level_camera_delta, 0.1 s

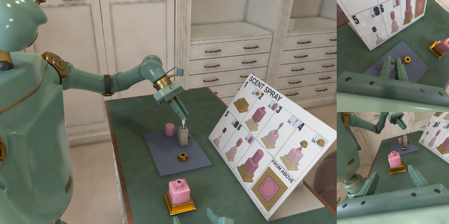R 59 551 460, -27 21 94, 96 0 28, 76. L 53 503 884, 55 73 -40, -58 0 -81, 12. Base. Camera 639, 0 49 87, 100 1 0

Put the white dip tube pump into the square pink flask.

L500462496500500500488 B500500500
